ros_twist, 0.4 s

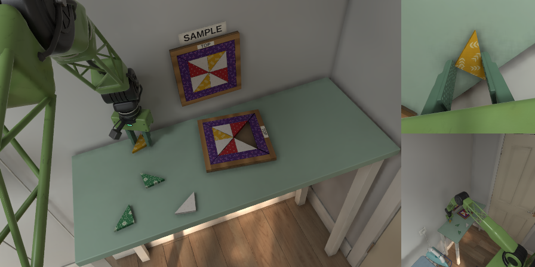R 1003 70 7, 0 0 -100, 24 97 0, 40. Base. Camera 333 -200 759, 67 8 -74, -2 -99 -12

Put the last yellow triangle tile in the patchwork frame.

twist: {linear: {x: -0.005, y: -0.059, z: 0.098}, angular: {x: 0.00, y: 0.00, z: 0.19}}
gripper: {position: 0.001}
cmd_vel: {linear: {x: 0.000, y: 0.000}, angular: {z: 0.000}}
